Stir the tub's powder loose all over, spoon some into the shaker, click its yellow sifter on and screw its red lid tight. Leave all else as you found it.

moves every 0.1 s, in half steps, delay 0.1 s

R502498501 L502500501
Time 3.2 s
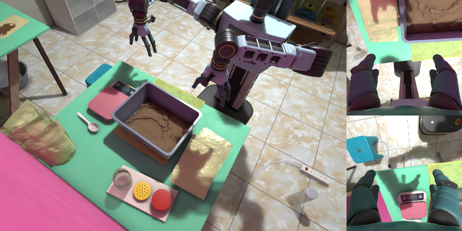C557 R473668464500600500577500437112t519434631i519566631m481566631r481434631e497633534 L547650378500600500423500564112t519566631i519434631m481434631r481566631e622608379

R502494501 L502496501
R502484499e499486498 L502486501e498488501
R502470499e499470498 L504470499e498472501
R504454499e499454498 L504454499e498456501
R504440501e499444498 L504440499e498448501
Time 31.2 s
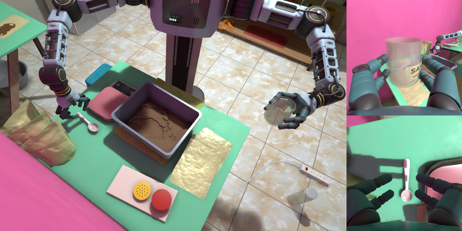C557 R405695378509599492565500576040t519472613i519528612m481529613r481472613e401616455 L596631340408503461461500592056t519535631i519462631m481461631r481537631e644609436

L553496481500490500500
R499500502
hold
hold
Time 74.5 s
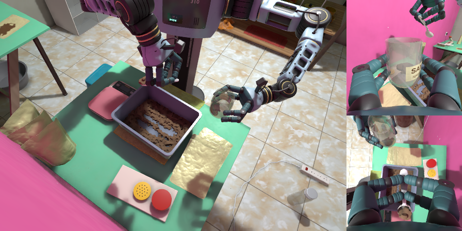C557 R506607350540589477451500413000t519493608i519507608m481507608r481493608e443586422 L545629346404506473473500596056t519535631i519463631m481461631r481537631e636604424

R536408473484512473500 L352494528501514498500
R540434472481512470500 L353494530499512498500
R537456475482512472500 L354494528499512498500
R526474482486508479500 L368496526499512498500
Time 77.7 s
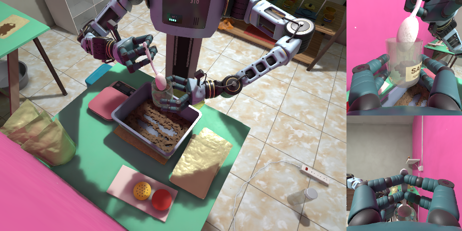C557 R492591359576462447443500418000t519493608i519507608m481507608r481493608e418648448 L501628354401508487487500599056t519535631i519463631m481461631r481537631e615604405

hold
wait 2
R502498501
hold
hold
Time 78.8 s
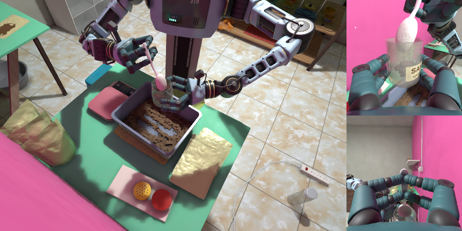C557 R493592359576462447443500418000t519493608i519507608m481507608r481493608e419648448 L501628354401508487487500599056t519535631i519463631m481461631r481537631e615604405

R534440480532500547500
R536432473540500555500e467292457
R533432468544504561500e505308451 Le498502499
R535438468545506564500
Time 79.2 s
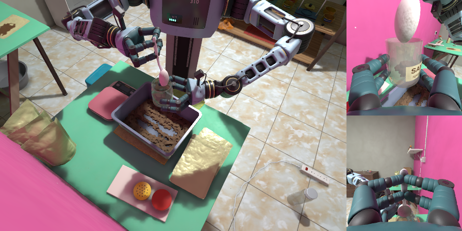C557 R499584356583486446445499417000t519493608i519507608m481507608r481493608e411623441 L501628354401508487487500599056t519535631i519463631m481461631r481537631e615604405

R527448472541506565500
R479478491521502563500
R421510516498494561500
R374532533471480568500
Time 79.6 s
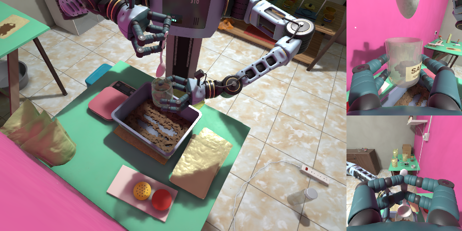C557 R503577351580526445444498417000t519493608i519507608m481507608r481493608e417600434 L501628354401508487487500599056t519535631i519463631m481461631r481537631e615604405

R353542540453466579500 Lm500548479
R352548541445452588500e464506543
R357554539445444592500e469502540
R363562538446438592500
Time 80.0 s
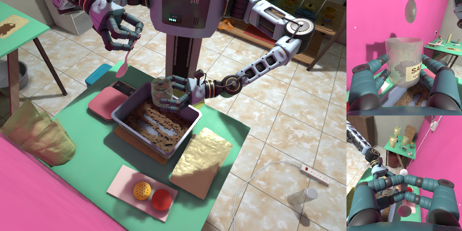C557 R482584356573545449464462415000t519493608i519507608m481507608r481493607e411601440 L501628354401508487487500599056t519536631i519463631m481462631r481537631e615604405

R367568537448432591500
R371580536452426588500
R376590532457422586500 L499498504
R386602530461416583500 L497500513500504500500
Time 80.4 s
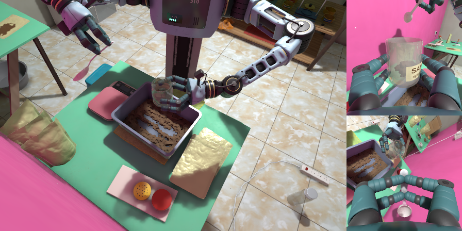C557 R460595362562564456519433428000t519493608i519507608m481507608r481493607e406602446 L501628354401508487487500599056t519536631i519463631m481462631r481537631e615604405

R394610529464412580500 L495504526501510502500
R404618527469408577500e489520520 L490508546499518504500
R409624525473404574500e488518518 L483514565500526506500e488508493
R413628524478402572500 L480516578500532508500
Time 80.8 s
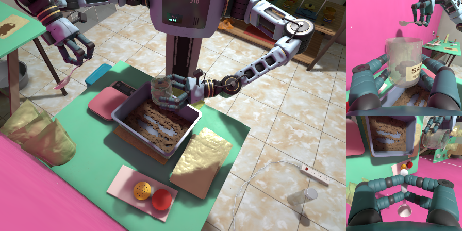C557 R442612366549581466573441465000t519493608i519507608m481507608r481493608e404606450 L500628357401507491491500600056t519536631i519463631m481462631r481537631e615604405

R415628523482398569500 L478518585500534508500
R415630523487394564500 L478518587500536508500
R415630523492392560500 L477518583500534508500
R413632524496392555500 L482514569500528506500
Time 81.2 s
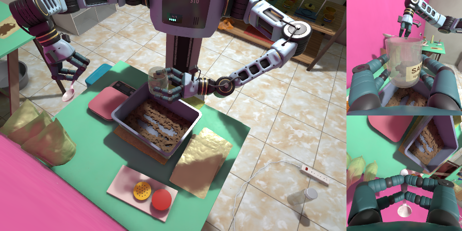C557 R429630369533591476594468511000t519493608i519507608m481507608r481493608e402609453 L497631368400504506506500600056t519536631i519463631m481462631r481537631e614606404

R413634524501398549500 L486510554499522504500
R417638523504420538500 L493504533
R421640524503446526500 L498502517501508502500
R435646520e495532514
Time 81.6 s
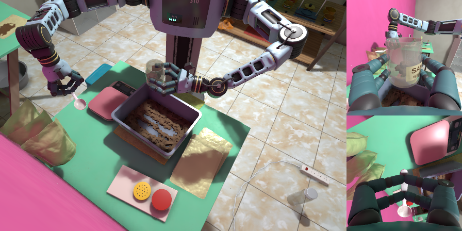C557 R415651373516598488577495563000t519493608i519507608m481507608r481493608e402613454 L494633379402500520520500598056t519536631i519463631m481462631r481537631e611608403

R448648516500488508500e498532515
R468648511e503534503
R483646507
R495642504
